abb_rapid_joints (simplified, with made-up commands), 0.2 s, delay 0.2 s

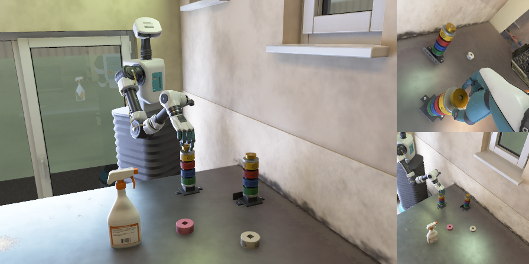R joints 35 18 98 6 -96 16, 562 -364 215, 0 -1 -100, 95 -32 0, 31, tips 14 15 124, 15 78 125, 6 44 72, -10 40 63, -22 40 57. Torso joints 360. Base. Camera 1416 -1449 665, -57 78 -27, 81 58 -3
MoveAbsJ [34.8,17.7,98.0,5.7,-95.5,16.0], v10, fine, tool0;
g_MoveTo 31.4;
Set_thumb [14.2,14.5,124.4];
Set_index [14.5,78.0,125.2];
Set_middle [6.3,43.9,71.8];
Set_ring [-9.8,39.9,63.2];
Set_little [-21.6,40.5,56.6];
Set_torso [360.3];
Set_base [0.0,0.0,0.0];

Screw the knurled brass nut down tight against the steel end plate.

MoveAbsJ [39.3,31.1,89.7,50.1,-95.3,-26.7], v1000, fine, tool0;
g_MoveTo 30.4;
Set_thumb [14.7,16.7,124.4];
Set_index [14.5,76.2,125.2];
Set_middle [6.3,44.0,73.1];
Set_ring [-9.8,39.9,65.2];
Set_little [-21.6,40.5,58.4];
Set_base [0.1,0.0,0.0];
